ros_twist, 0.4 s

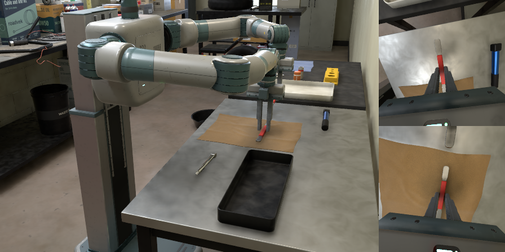R 522 130 23, 0 0 -100, 100 4 0, 21. L 509 347 74, 0 0 -100, 100 4 0, 15. Base. Camera 848 -1226 584, -39 84 -37, 91 41 -2

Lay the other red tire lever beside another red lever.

right_twist: {linear: {x: -0.032, y: -0.105, z: 0.096}, angular: {x: 0.00, y: 0.00, z: -0.02}}
right_gripper: {position: 0.021}
left_twist: {linear: {x: 0.039, y: -0.096, z: 0.011}, angular: {x: 0.00, y: 0.00, z: 0.00}}
left_gripper: {position: 0.000}
cmd_vel: {linear: {x: 0.000, y: 0.000}, angular: {z: 0.000}}
